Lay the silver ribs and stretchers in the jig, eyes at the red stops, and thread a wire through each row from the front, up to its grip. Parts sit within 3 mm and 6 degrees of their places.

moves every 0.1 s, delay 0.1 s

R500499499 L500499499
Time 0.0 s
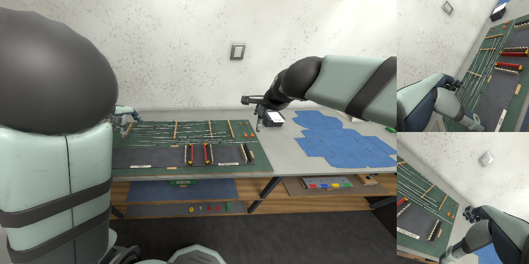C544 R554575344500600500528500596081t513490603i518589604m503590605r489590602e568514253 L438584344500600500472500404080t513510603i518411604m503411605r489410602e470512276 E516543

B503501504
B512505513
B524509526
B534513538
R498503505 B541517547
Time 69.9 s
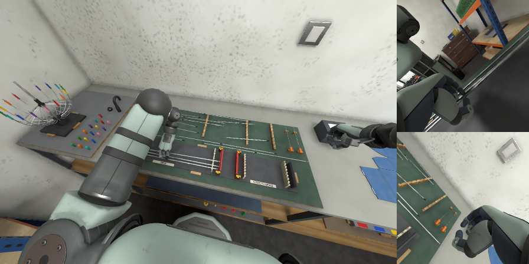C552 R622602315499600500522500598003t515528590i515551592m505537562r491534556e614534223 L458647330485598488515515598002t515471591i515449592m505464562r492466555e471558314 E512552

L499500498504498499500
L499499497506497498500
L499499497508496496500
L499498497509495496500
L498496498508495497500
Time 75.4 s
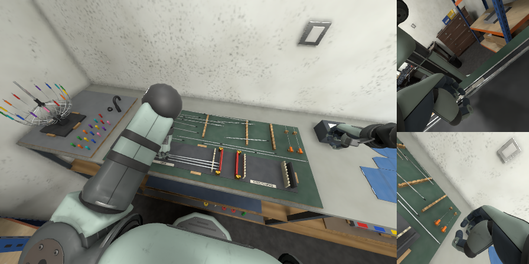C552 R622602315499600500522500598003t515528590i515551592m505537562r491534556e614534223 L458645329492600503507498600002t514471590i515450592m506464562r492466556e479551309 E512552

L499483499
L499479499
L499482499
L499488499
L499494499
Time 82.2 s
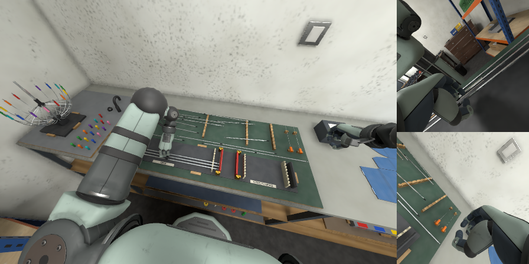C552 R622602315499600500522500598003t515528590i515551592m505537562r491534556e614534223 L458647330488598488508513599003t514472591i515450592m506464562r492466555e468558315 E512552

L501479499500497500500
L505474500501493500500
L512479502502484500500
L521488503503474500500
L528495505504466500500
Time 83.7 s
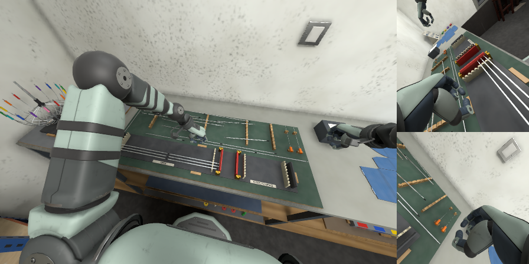C552 R622602315499600500522500598003t515528590i515551592m505537562r491534556e614534224 L502636339497599489400496493003t514472591i515450592m506464562r492466555e455535308 E512552

L535500508501459504500
L535500508500458504500
L534500508499458503500
L534500508499459503500e537505488
L534501507498460502500e528513496
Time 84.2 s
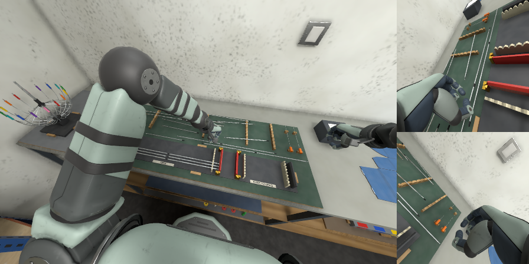C552 R622602315499600500522500598003t515528590i515551592m505537562r491534556e614534224 L522636344500599486435489425003t514472591i515450592m506464562r492466555e472530301 E512552

L531501506498463501500e523520502
L526503506498468501500e522524504
L519509504499476501500e519527506
L512515502500484501500e514527507
L505515500e507521507
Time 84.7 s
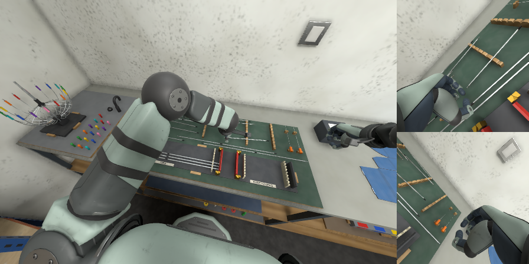C552 R622602315499600500522500598003t515528590i515551592m505537562r491534556e614533224 L536638346507598483484484403003t514472591i515450592m506464562r492466555e484540301 E512552

L500511499500498500500e502514506
L498506500
hold
hold
hold
L498502499
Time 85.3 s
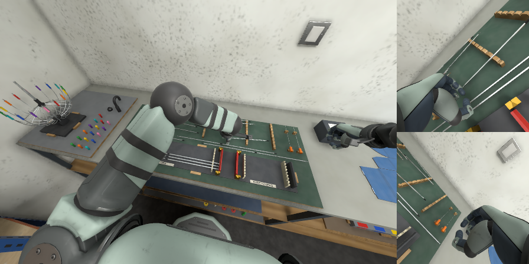C552 R622602315499600500522500598003t515528590i515551592m505537562r491534556e614533224 L538643347507598483492484402003t514472591i515450592m506464562r492466555e486547303 E512552

L498506500500500499500
L498512500501500498500
L498516501501500497500
L498516501
L498513500501500499500
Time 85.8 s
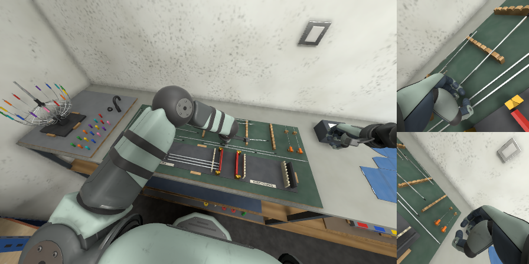C552 R622602315499600500522500598003t515528590i515551592m505537562r491534556e614533224 L537649347510598484491485402003t514472591i515450592m506464562r492466555e486550305 E512552

L499510499
L499506499e499510504
L499503499
hold
hold
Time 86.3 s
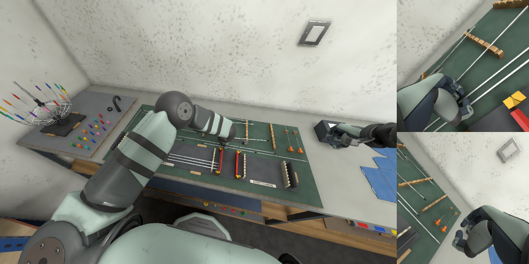C552 R622602315499600500522500598003t515528590i515551592m505537562r491534556e614533224 L537653347510598485491485401003t514472591i515450592m506464562r492466555e486554306 E512552

Lt500498500i500502500
Lt501495500i501505500
Li501506500
Lt501496500i501506500
Lt500496500i500504499
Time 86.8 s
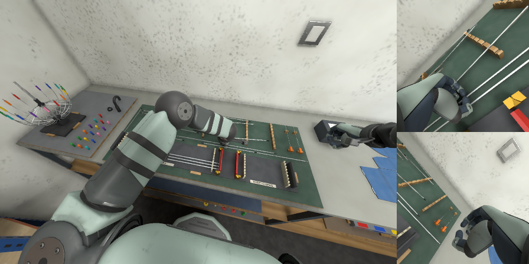C552 R622602315499600500522500598003t515528590i515551592m505537562r491534556e614533224 L537653347510598485491486401000t515468591i516454592m506464562r492466555e485554306 E512552

Lt500496500
Lt500499498m499500499
Lm500500498r500500499
Li501503498r500500498
L499499499m500500498
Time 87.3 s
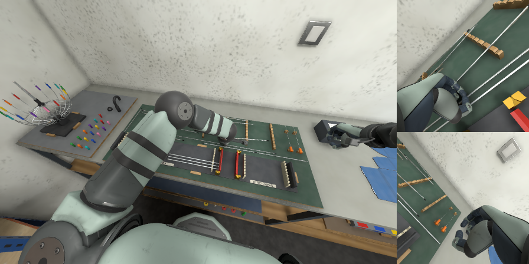C552 R622602315499600500522500598003t515528590i515551592m505537562r491534556e614533224 L537653347510598485491486401000t515468590i516456592m505463561r492466555e486554306 E512552

L499496499
L499492499
L499489499502500499500
L499486499504500499500e495494501
L499480499506500499500e493491501
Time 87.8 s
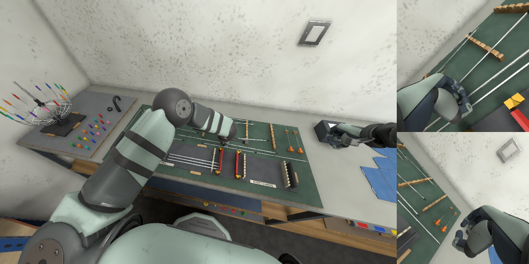C552 R622602315499600500522500598003t515528590i515551592m505537562r491534556e614533224 L537650347511598487491488401000t515468590i516456592m505463560r492466553e485552306 E512552

L498475499508500498500e494486498
L498471498510499498500
L498467497511499497500
L496466497511502497500
L493469497510505497500
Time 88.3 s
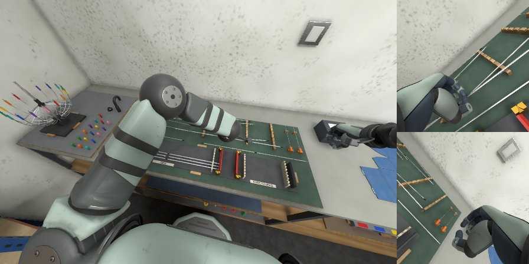C552 R622602315499600500522500598003t515528590i515551592m505537562r491534556e614533224 L537634347515599504491506401000t515468590i516456592m505463560r492466553e482543304 E512552

L486480498507512498500
L481491497503520499500
L477498496500524499500
L475500496499527499500
L475500495499528500500
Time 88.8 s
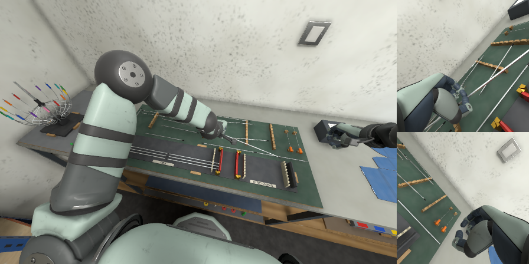C552 R621602315499600500522500598003t515528590i515551592m505537562r491534556e614533224 L530627346520598508465515407000t515468590i516456592m505463560r492466553e466533305 E512552

L475499495500529500500
L475499495500529499500
L475499496499529499500
L475499496499529499500
L475500496500529499500
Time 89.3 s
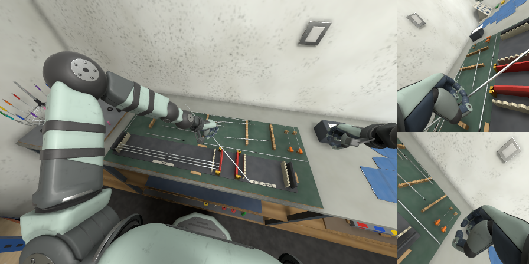C552 R622602315499600500522500598003t515528590i515551592m505537562r491534556e614534224 L517628344521598496423514438000t515468590i516456592m505463560r492466553e442535308 E512552

L475500496500529500500
L475500496500529500500
L474499496500529500500
L474500495499529500500
L475500495499529500500
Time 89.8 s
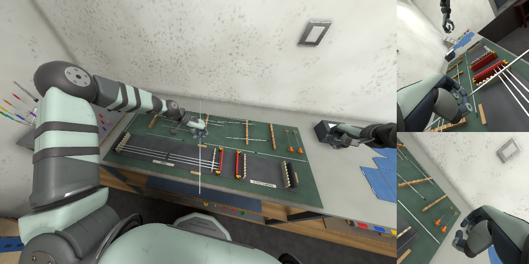C552 R622602315499600500522500598003t515528590i515551592m505537562r491534556e614534224 L503628342516598487402515488000t515468590i516456592m505463560r492466553e433539309 E512552

L475500495499528500500
L475500495499528500500
L475499495500528500500
L476499495500529500500
L476500495499529500500
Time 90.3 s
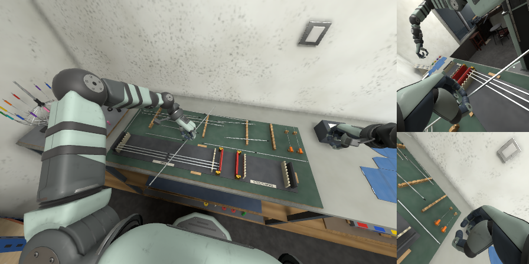C552 R622602315499600500522500598003t515528590i515551592m505537562r491534556e615534223 L489628340507598480410515541000t515468590i516456592m505463560r492466553e435544312 E512552

L475500495499528500500
L475500496500528500500
L475500495500528500500
L475499495499528500500
L476499495499527501500
